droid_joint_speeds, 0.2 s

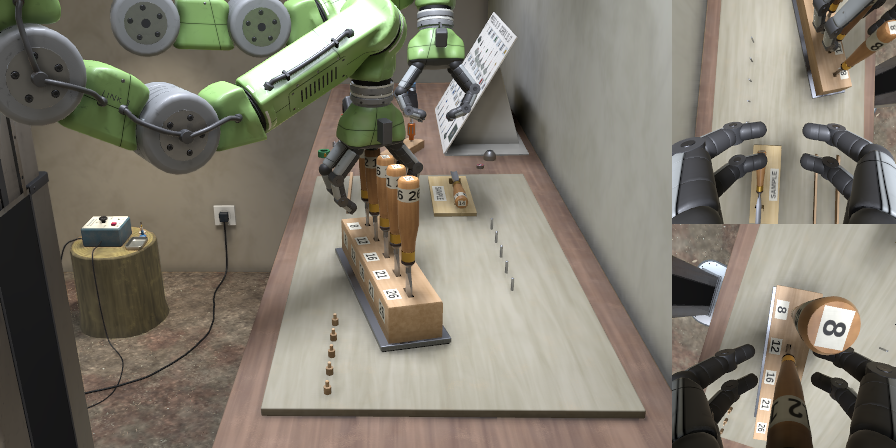R joints -36 3 45 66 124 148 131, 442 84 134, -3 5 -100, 90 44 0, 60, tips 18 -38 139, 18 38 139, -18 38 139, -18 -38 139. L joints 19 6 66 38 137 153 107, 548 271 200, 1 -34 -94, -100 -3 0, 35, tips 18 25 131, 18 -25 131, -18 -25 131, -18 26 131. Torso joints 806. Base. Camera 472 -993 535, -7 92 -38, 100 6 -3

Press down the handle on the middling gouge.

[0.20, -0.15, 0.27, -0.01, -0.24, 0.29, -0.12, 0.53, 0.000, 0.000, 0.000, 0.000, 0.000, 0.000, 0.000, 0.000, 0.000, 0.000, 0.000, 0.000, 0.00, 0.01, -0.01, 0.00, 0.00, -0.01, 0.01, 0.73, 0.000, 0.000, 0.000, 0.000, 0.000, 0.000, 0.000, 0.000, 0.000, 0.000, 0.000, 0.000, 0.001, 0.000, 0.000, 0.00]
